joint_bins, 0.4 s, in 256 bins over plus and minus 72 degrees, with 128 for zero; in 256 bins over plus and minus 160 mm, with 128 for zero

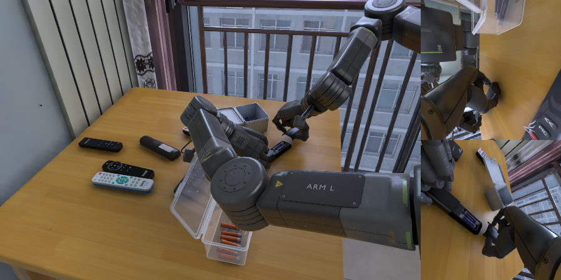R joints 108 35 -114 124 48 -90 99, 469 -162 23, -2 -24 -97, 99 -15 2, 20, tips 17 22 107, 17 69 109, 6 45 65, -10 42 57, -21 41 52. L joints 81 9 -72 53 116 -104 -158, 492 -19 13, -11 -64 -76, 98 -18 0, 17, tips 12 -25 124, 14 -69 125, 7 -45 62, -10 -43 56, -22 -42 51. Torso joints 171. Base. Camera 174 596 573, 51 -64 -58, -81 -59 -5

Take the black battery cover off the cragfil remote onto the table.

123 130 125 127 122 130 129 12 128 128 128 128 128 128 128 128 128 128 128 128 128 128 128 128 128 128 128 128 128 128 6 128 128 128 128 128 128 128 128 128 128 128 128 128 128 128 128 128 128 128
